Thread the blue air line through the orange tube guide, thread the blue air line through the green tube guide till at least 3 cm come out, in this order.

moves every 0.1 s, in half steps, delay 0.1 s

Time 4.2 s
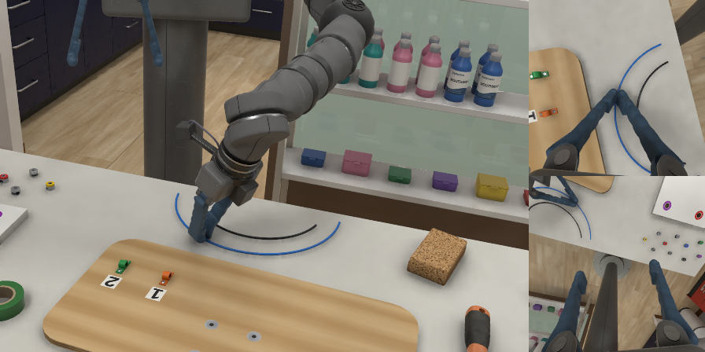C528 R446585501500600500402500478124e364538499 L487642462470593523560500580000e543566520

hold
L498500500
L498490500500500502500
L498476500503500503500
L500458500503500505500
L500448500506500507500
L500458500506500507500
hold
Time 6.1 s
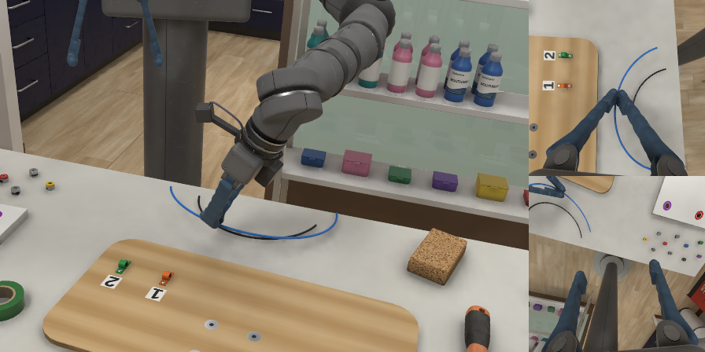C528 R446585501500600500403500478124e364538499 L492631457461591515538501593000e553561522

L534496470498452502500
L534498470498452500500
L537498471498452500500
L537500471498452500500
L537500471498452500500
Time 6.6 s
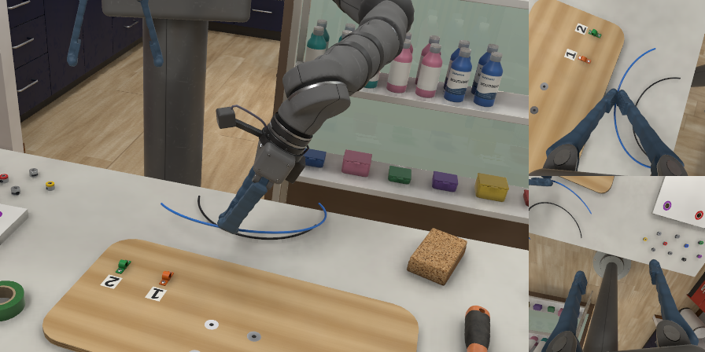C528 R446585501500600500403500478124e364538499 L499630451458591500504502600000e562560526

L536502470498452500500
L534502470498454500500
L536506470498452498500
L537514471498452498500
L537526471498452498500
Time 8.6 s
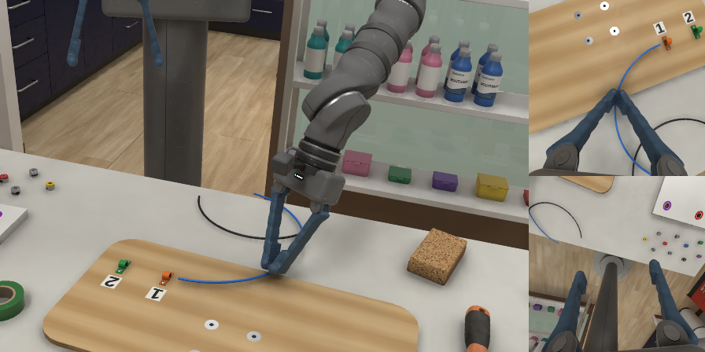C528 R446585501500600500403500478124e364538499 L517639436473591468431505572000e567544526

hold
hold
hold
hold
L492500502e488484492
L486500503e483474489
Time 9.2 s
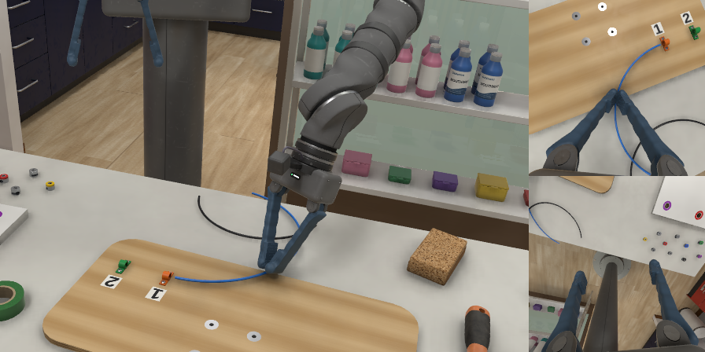C528 R446585501500600500402500478124e364538499 L516639437473591468431505572000e566544526

L482500504e479470488
L482500504502500498500
L484500503502502498500
L480500500500504500500
L475500499500508500500
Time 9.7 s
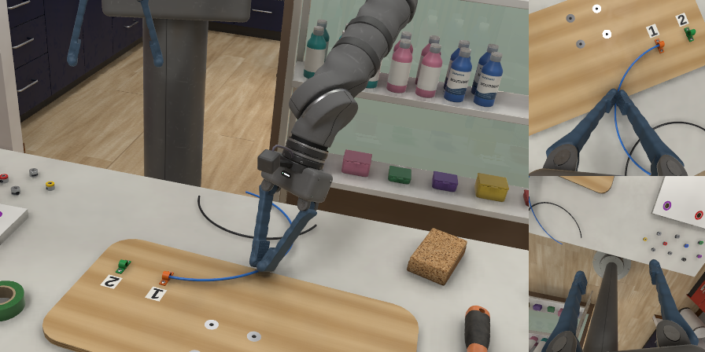C528 R446585501500600500402500478124e364538499 L512639437473591468431505573000e563539524

L474500495500510500500
L479500496
L489500498500506500500
hold
hold
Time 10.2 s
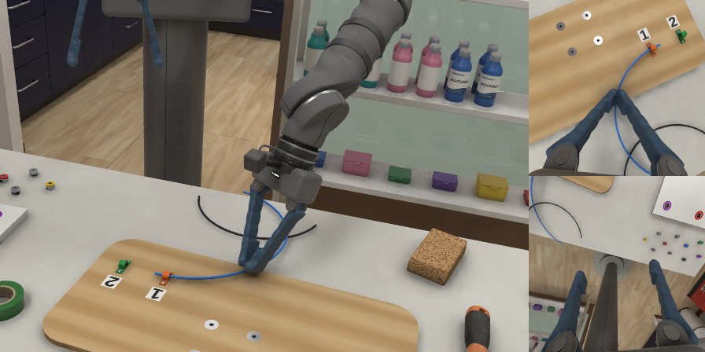C528 R446585501500600500403500478124e364538499 L508638437472591470435505576000e561540523

hold
L478502494500508500500
L459502491498516502500
L448502489498520502500
L457500489498518500500
L472500494500512500500
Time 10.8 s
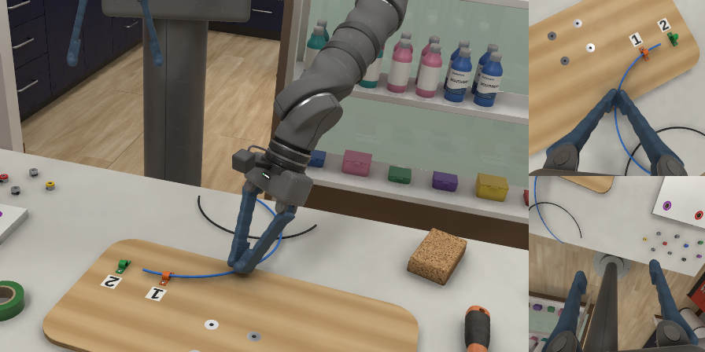C528 R446585501500600500402500478124e364538499 L503639436469591471441505581000e558543521

L485500495
hold
L498500500
hold
hold
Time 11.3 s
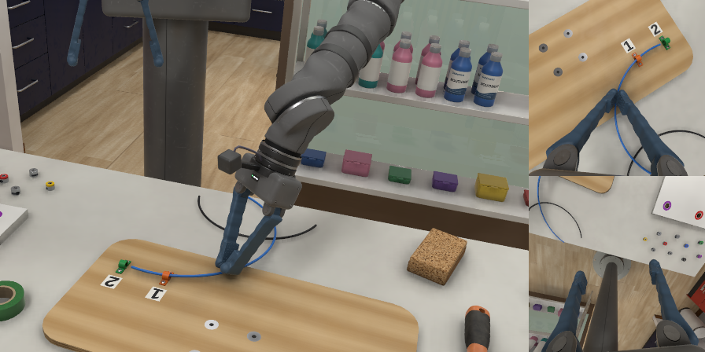C528 R446585501500600500403500478124e364538499 L500639435467591473445505584000e555545520

hold
L495500495500506500500
L488500492500512500500
L484502491500514500500
L482502492498514500500
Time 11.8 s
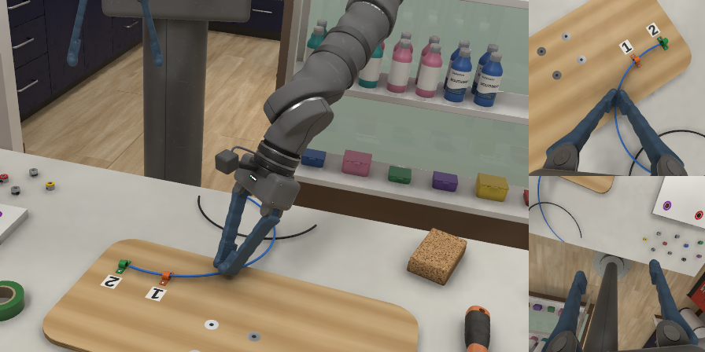C528 R446585501500600500402500478124e364538499 L499639434466591474449505586000e555546520

L482500492498512500500
L478500493500514500500
L476498491500518500500
L474500491500520500500
L480500494500516500500
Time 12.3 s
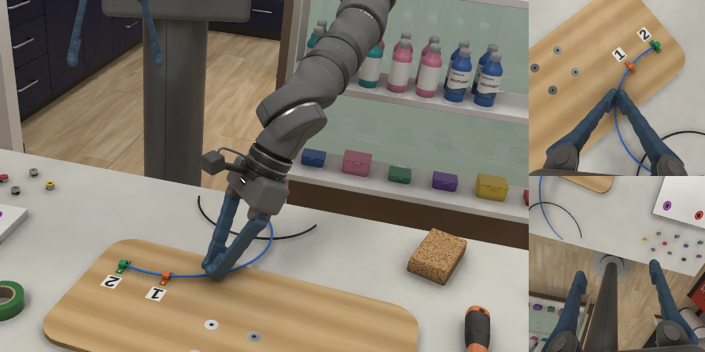C528 R446585501500600500402500478124e364538499 L494639433464591478458505591000e550549519

hold
hold
hold
hold
L482500494500514500500
L465500489500528500500
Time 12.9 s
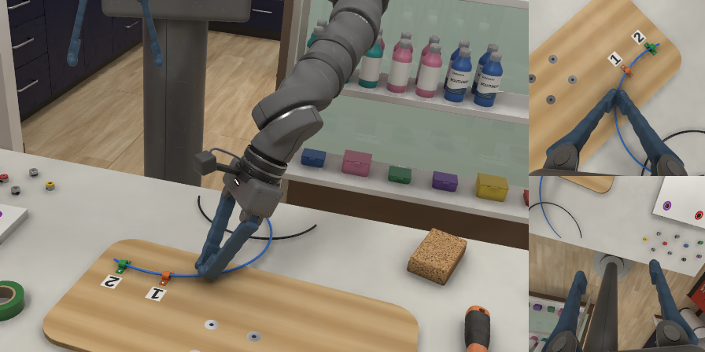C528 R446585501500600500403500478124e364538499 L492639432463591480463505593000e547552518

L452500488500538500500
L456500493500534500500
L471500496500524500500
L484500500
hold
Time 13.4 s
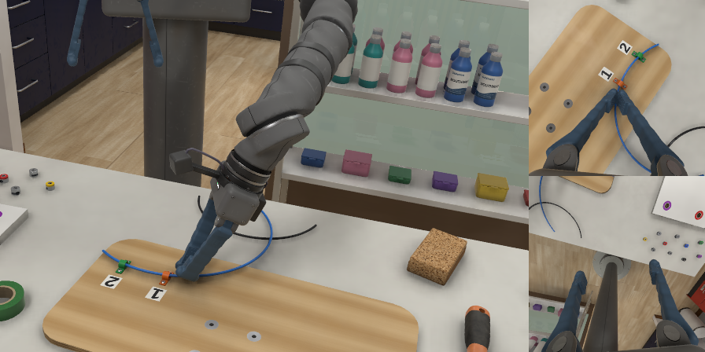C528 R446585501500600500402500478124e364538499 L484639430459591489484505599000e534557515

hold
hold
L500500500500500500514
hold
hold
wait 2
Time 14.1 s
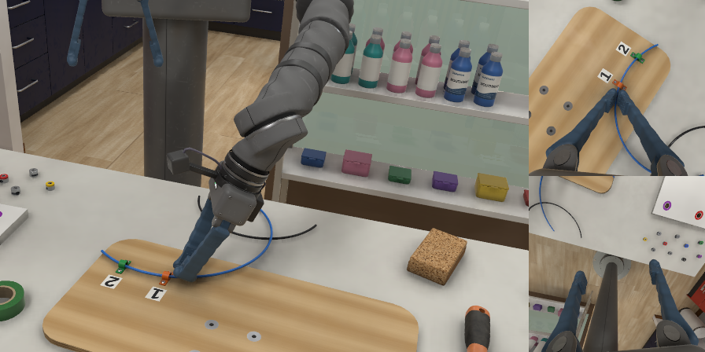C528 R446585501500600500402500478124e364538499 L484639430459591489485505599011e532557515

hold
L500498500
L502490500
L506474501
L511448504
L517424504e549442501
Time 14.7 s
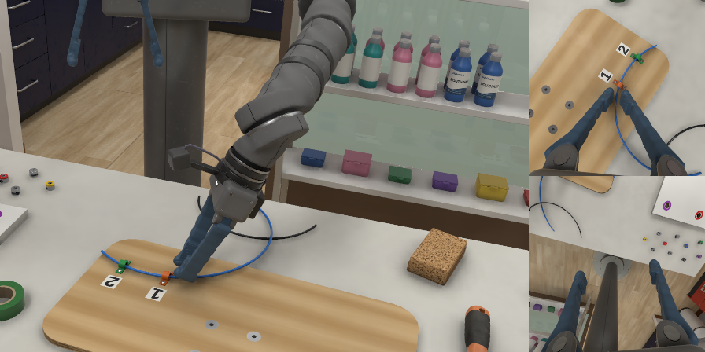C528 R446585501500600500402500478124e364538499 L484636431459591489485505599014e533556515

L524398505
L526384507
L524390507
L518410508
L511444506
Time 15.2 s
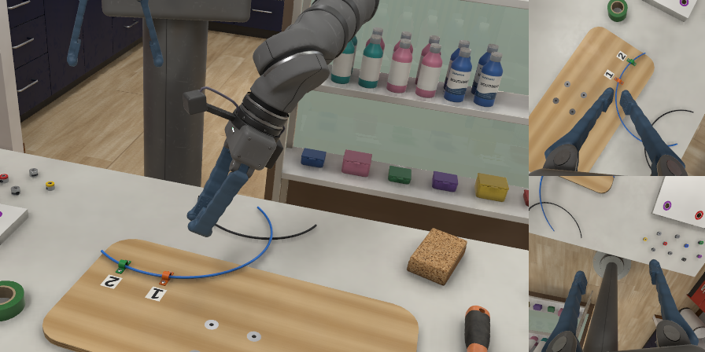C528 R446585501500600500403500478124e364538499 L489616432459591488485506599014e544543516

hold
hold
hold
hold
hold
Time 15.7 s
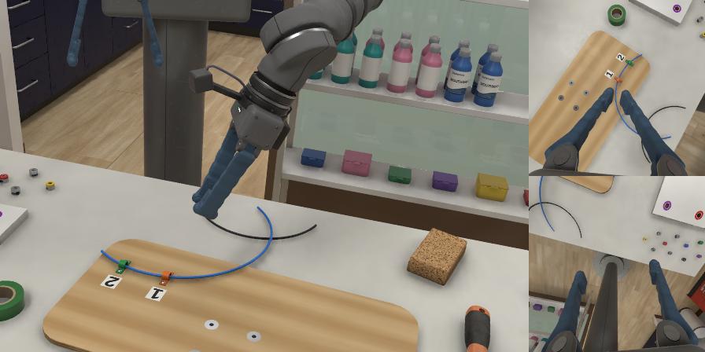C528 R446585501500600500402500478124e364538499 L490611432459591489485505599014e546539517

hold
hold
hold
hold
hold
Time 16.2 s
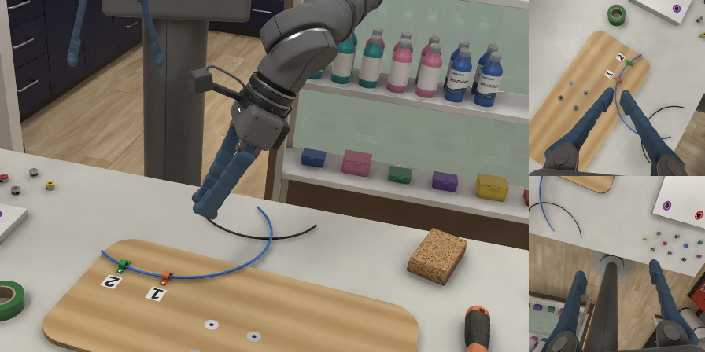C528 R446585501500600500403500478124e364538499 L490611432459591489485505599014e546539517

done
